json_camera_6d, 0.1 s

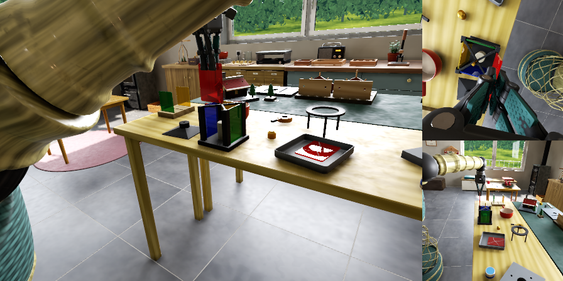R -4 -220 715, 7 92 38, -62 34 -71, 3. Camera 334, -7 -92 -38
{"arm": {"position": [-0.004, -0.220, 0.715], "rotation": [0.784, 0.185, -0.593, -0.617, 0.344, -0.708], "gripper": 0.003}}

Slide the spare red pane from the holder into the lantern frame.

{"arm": {"position": [-0.003, -0.219, 0.716], "rotation": [0.784, 0.185, -0.592, -0.617, 0.343, -0.708], "gripper": 0.000}}
